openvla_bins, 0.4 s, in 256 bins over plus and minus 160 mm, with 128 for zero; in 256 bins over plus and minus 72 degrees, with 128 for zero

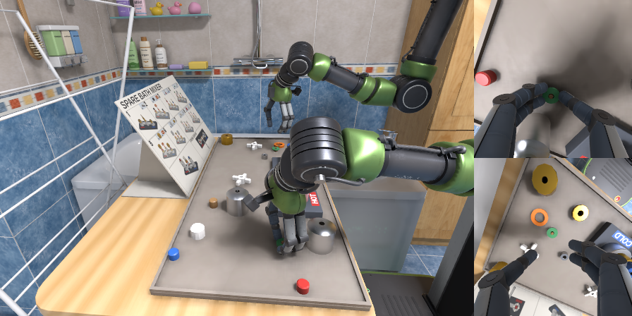R 136 -112 922, -4 90 42, 54 38 -75, 49, tips 0 -33 146, 12 32 147, -12 33 147. L 90 163 532, 2 90 43, -37 -40 84, 17, tips 0 17 145, 12 -16 146, -12 -19 146. Base. Camera 406, -3 -90 -43

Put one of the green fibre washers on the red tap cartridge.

129 148 139 128 125 124 99 128 128 128 128 128 128 128 128 128 128 128 128 128 128 128 5 128 128 128 128 128 128 128 128 128 128 128 128
